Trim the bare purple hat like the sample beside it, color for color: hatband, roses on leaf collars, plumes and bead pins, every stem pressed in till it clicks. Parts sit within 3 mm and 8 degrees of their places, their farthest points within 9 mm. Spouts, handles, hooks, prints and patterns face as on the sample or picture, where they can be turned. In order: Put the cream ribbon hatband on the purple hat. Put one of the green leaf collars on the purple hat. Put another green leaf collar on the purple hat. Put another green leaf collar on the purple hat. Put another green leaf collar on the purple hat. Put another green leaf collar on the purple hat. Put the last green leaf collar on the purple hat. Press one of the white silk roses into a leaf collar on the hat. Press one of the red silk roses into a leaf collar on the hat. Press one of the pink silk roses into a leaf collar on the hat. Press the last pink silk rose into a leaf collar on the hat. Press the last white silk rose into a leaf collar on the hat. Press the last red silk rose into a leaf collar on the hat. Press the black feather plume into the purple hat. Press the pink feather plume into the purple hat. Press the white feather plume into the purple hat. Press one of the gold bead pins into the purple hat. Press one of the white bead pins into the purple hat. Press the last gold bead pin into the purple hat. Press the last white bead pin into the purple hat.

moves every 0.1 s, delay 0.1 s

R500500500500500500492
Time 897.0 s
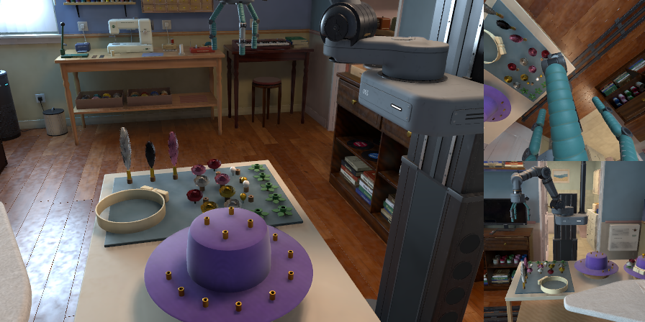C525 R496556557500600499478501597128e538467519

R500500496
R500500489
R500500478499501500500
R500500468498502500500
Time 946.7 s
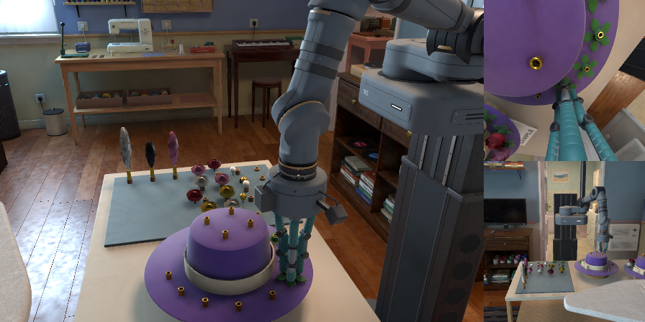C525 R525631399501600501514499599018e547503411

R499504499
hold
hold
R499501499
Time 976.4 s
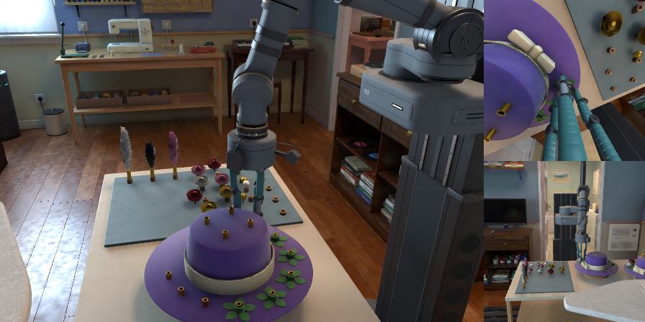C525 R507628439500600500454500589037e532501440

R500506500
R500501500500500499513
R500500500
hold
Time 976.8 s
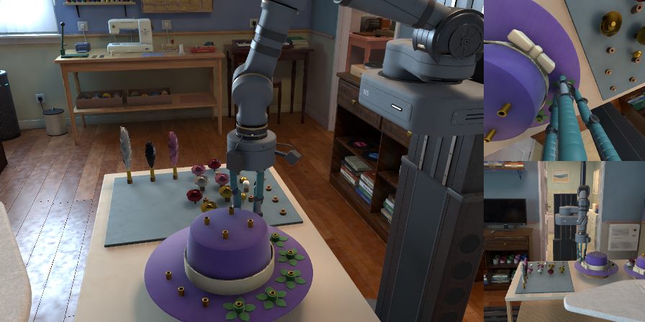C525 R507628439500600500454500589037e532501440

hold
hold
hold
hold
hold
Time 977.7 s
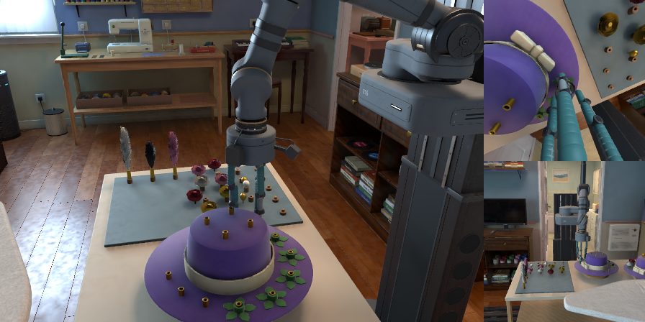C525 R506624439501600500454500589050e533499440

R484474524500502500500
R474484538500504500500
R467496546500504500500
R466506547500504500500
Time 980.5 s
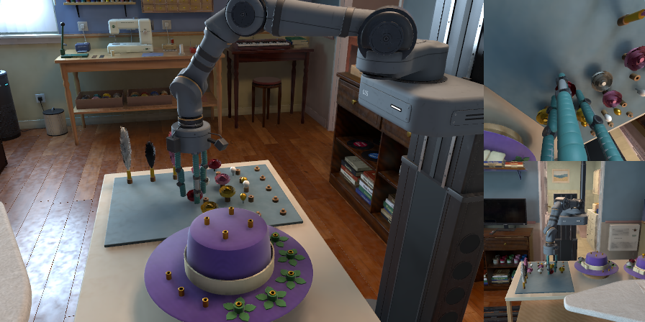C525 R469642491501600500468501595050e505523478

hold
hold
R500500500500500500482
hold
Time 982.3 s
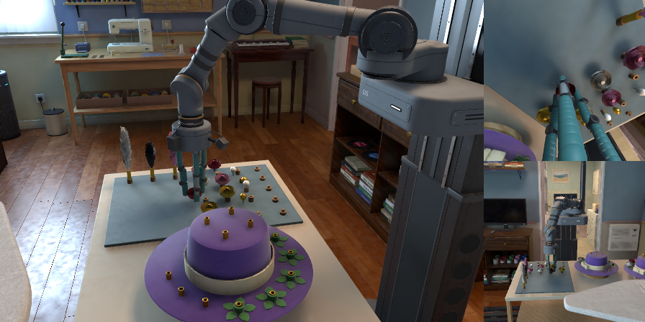C525 R469640491500600500468500595038e505521478

R518464477
R528466466e525466473
R534474459e530471468
R537481455
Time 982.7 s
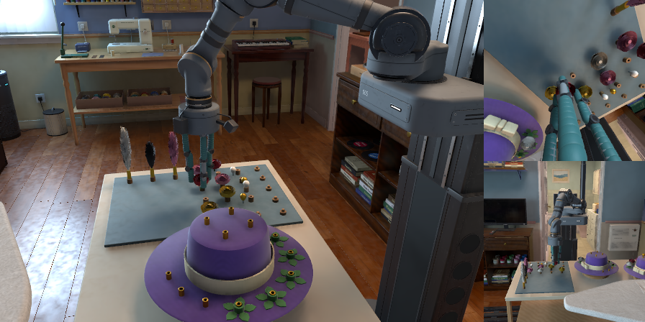C525 R476625482499600500468500595038e514506470

R538487453
R539490453
R539491453
R539492453
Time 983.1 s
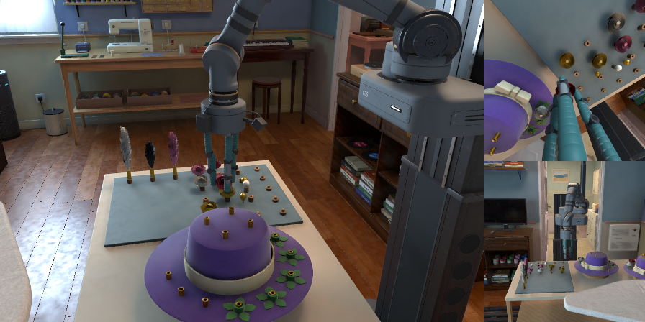C525 R493618462500600500468500595038e527496456

R538493454
R536494456
R532497461
R526500468
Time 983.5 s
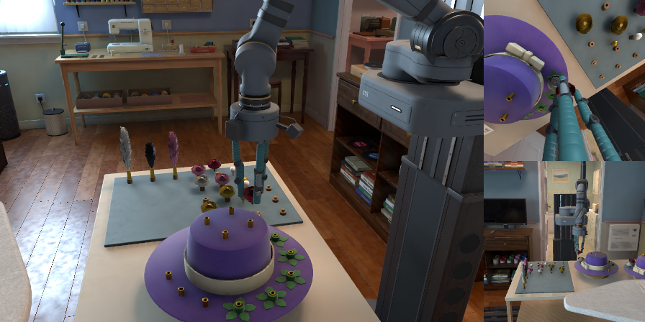C525 R510615442500600500468500595038e539489442

R520507475
R515513481
R508515489e503511492
R503513496
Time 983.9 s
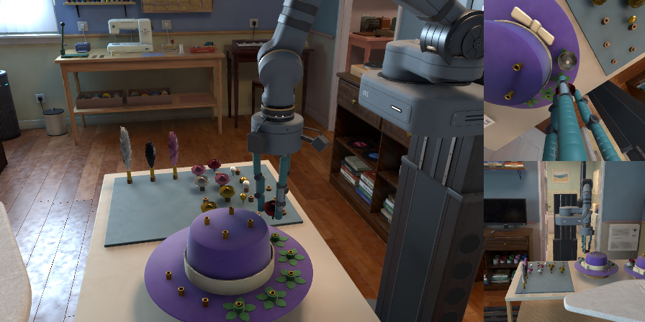C525 R519617431501600500468500595038e544490434

R501507500
hold
hold
hold
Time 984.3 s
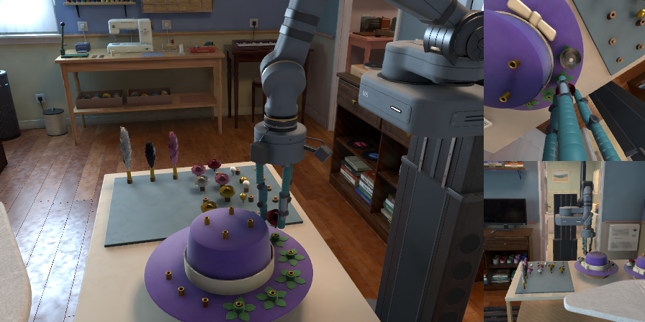C525 R520621430501600500468500595038e544493434

R500504500
R499509500
R499510500
R500509500
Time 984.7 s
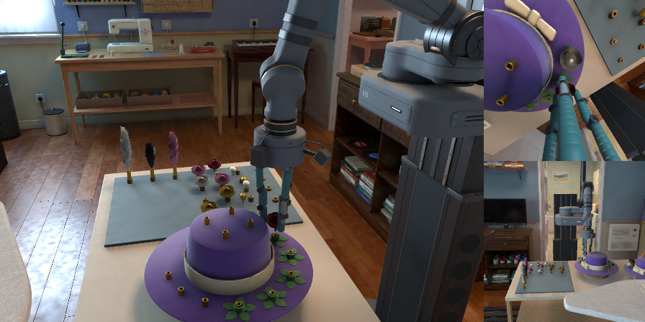C525 R520623430501600500468500595038e543494433

R500508500
R500508500
R500508500
R500509500
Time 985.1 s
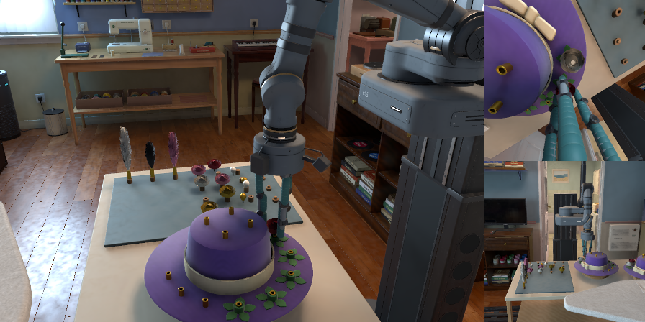C525 R520627430501600500468500595038e541497433

R500508500
R499509500
R499512500
R499514500
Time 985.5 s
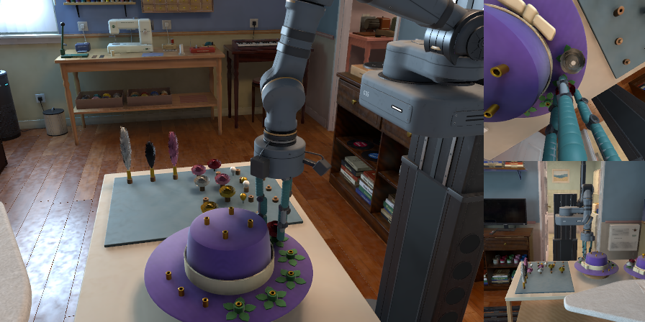C525 R520628430500600500468500595038e540499433

R499515500
hold
hold
R499508500
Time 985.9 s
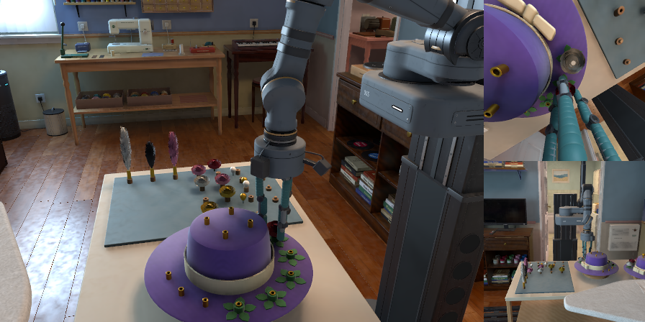C525 R520628430500600500468500595037e540499433

R499502500500500500513
R499500500
hold
hold
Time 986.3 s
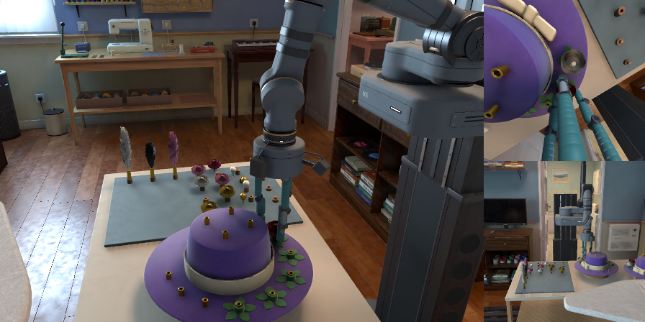C525 R520628430500600500468500595047e541499433

hold
hold
R500495500
R500488501
R499477505
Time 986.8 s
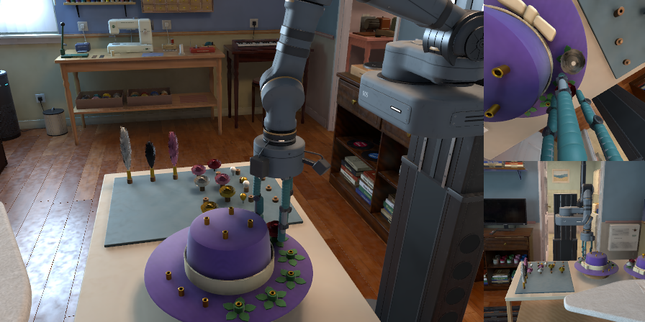C525 R520627430500600500468500595051e541498433

R497470511
R490472526500502499500
R484479542500503499500
R479491552500504499500
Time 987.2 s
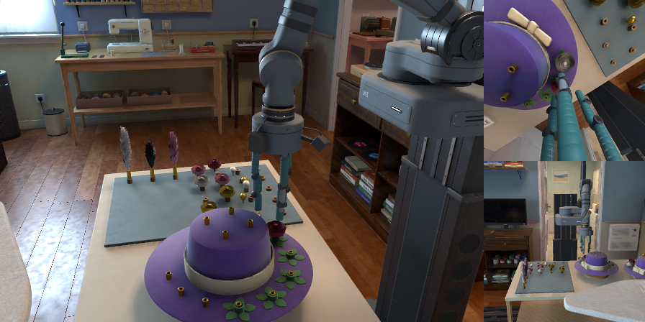C525 R518616435500600500469500595051e544489438

R479501555500504500500
R479507555501504500500e484510536
R479509554501504500500
R479510554501504500500
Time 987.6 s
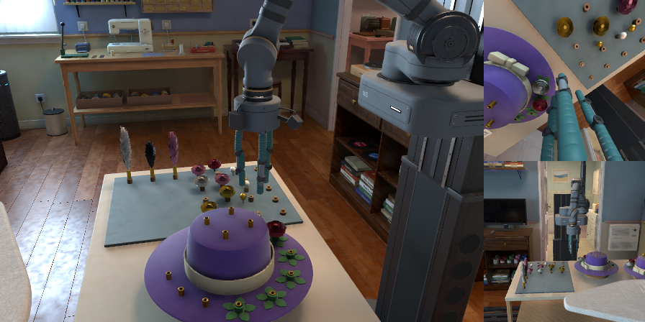C525 R508615459501600499475501597051e537489454

R479511554501504500500
R479511554500504500500
R479511554500504501500
R480511553501504501500
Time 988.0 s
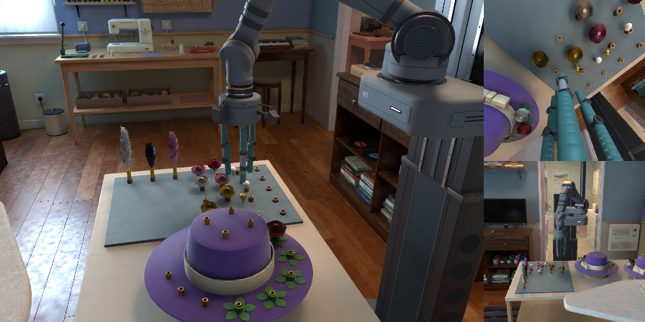C525 R499619482501600499481501598051e528495470

R480511551501503501500e486519532
R482510544501503501500
R486509536500503501500
R488510530
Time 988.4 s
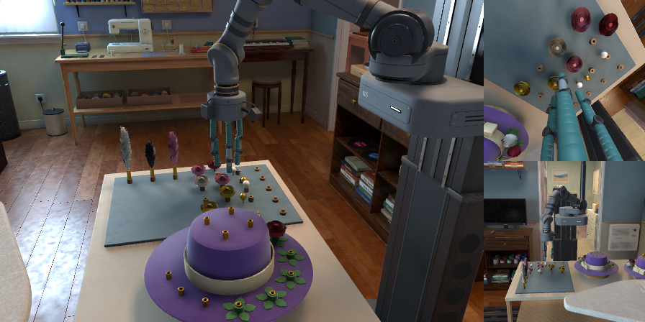C525 R491624504501600499486501599051e521503485

R490511524501502500500
R495512513
R499511503
R500507500
